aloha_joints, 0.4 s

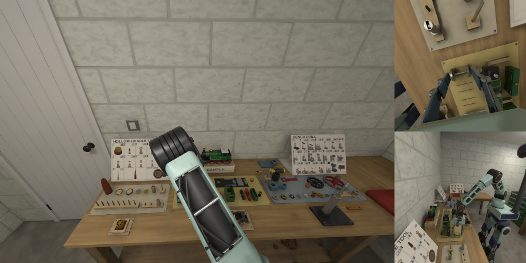R joints -39 52 -21 93 26 40 95, 522 220 41, 1 0 -100, 100 1 1, 62. Torso joints 452. Base. Camera 11 132 759, 88 -3 -48, -3 -100 0
[-0.685, 0.906, -0.370, 1.616, 0.449, 0.700, 1.658, 0.45, 0.452, 0.000, 0.000, 0.000]

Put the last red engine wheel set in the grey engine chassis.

[-0.685, 0.905, -0.371, 1.616, 0.448, 0.702, 1.659, 0.27, 0.452, 0.000, 0.000, 0.000]
